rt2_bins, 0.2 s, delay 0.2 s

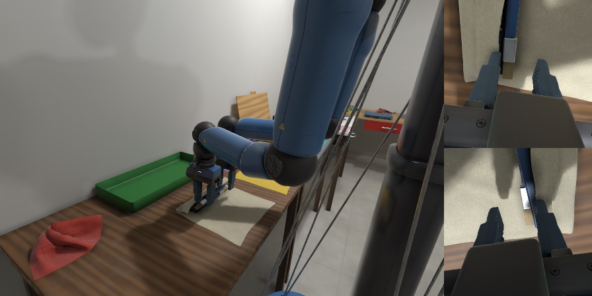R 400 -52 48, 0 0 -100, 100 0 0, 40. L 400 81 48, 0 0 -100, -100 0 0, 41. Base. Camera -2 626 456, 50 -80 -32, -84 -54 4

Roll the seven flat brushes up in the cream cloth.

0 123 128 128 128 128 128 146 123 128 128 128 128 128 145 128 128 128
